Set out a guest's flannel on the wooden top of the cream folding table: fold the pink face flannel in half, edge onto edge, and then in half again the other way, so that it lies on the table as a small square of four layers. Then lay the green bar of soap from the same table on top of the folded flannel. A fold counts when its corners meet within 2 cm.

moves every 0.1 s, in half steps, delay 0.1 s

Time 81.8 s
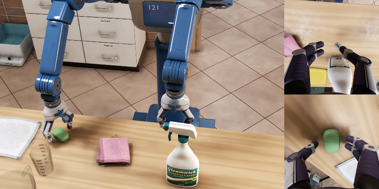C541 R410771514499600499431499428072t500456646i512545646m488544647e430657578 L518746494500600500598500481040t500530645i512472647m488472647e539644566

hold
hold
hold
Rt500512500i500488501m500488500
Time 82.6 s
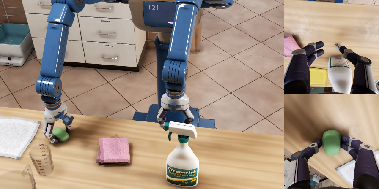C541 R410773514499600499431499428049t500467646i512533647m488532647e430659577 L518746494500600500598500481040t500530645i512472647m488472647e539644566

Rt500505499i500497499m500497499
Rt500508497i500495498m500494498
Rt500510497i500493498m500492498
hold
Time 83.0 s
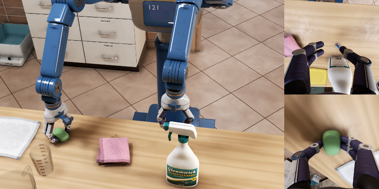C541 R410773514499600499431499428043t500470645i512531646m488531646e430659577 L518746494500600500598500481040t500530645i512472647m488472647e539644566

Rt500510498i500492499m500492499
hold
hold
R504474505501498502500
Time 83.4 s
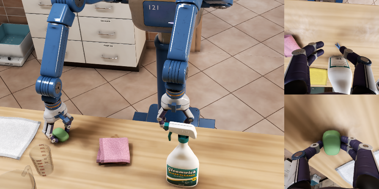C541 R410773514499600499431499428043t500471645i512530647m488530646e430659577 L518746494500600500598500481040t500530645i512472647m488472647e539644566

R510448503501496502500
R520424497500492500500
R532418492500486500500
R555438482500476500500
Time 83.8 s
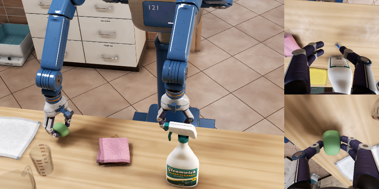C541 R413762513499600499434499425043t500471645i512530647m488530647e432653579 L518746494500600500598500481040t500530645i512472647m488472647e539644566

R573466473500468500500
R585488466500462500500
R587496464500460500500
R585500468502462499500
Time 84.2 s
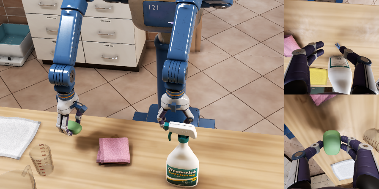C541 R428756506499600499453499412043t500471645i512530647m488530647e442649578 L518746494500600500598500481040t500530645i512472647m488472647e539644566

R583498470499464498500
R579496473499466498500
R576494473499466498500
R574498477502468499500
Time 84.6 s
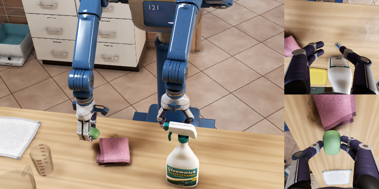C541 R444756499499600499477499403043t500471645i512530647m488530647e454653573 L518746494500600500598500481040t500530645i512472647m488472647e539644566

R573502480502468499500
R568506487502470499500
R559510491502472499500
R544522501503480498500
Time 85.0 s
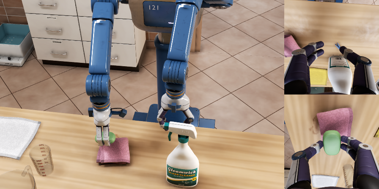C541 R458757493499600500499500400043t500471645i512530647m488530647e463659570 L518746494500600500598500481040t500530645i512472647m488472647e539644566

R527534509503488498500
R512542518
R505546522
R501544524
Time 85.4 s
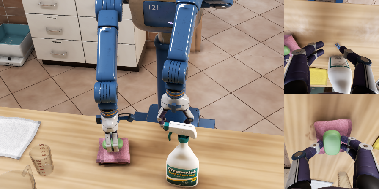C541 R463763491500600500507500400043t500471645i512530647m488530647e466665568 L518746494500600500598500481040t500530645i512472647m488472647e539644566

R500540526
R501526524
R501516524503498500500
hold
